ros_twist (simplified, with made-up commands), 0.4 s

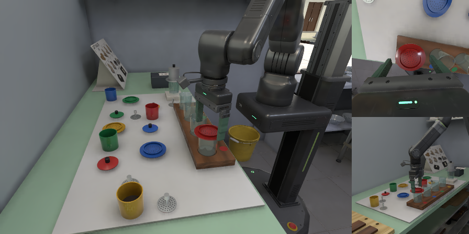R 439 245 122, -1 -1 -100, 26 -97 0, 104. Base. Camera 620 716 409, -15 -87 -46, -99 16 1

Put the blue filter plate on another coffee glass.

twist: {linear: {x: 0.184, y: -0.058, z: 0.005}, angular: {x: 0.01, y: -0.01, z: 0.29}}
gripper: {position: 0.104}
cmd_vel: {linear: {x: 0.000, y: 0.000}, angular: {z: 0.000}}
